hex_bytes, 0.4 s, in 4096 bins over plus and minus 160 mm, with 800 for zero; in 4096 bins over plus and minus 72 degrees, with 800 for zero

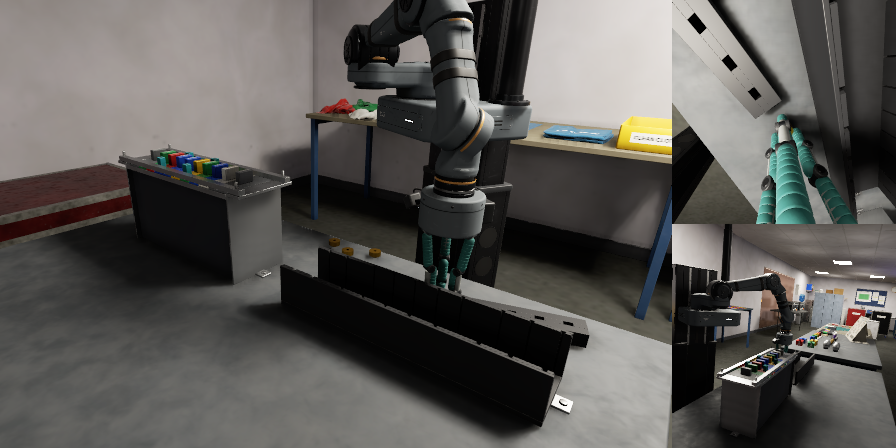R 189 392 653, 0 100 1, -23 1 -97, 24. Base. Camera 408, 1 36 93, 100 -2 0

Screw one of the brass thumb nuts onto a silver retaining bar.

800800635802800844FF2800800800
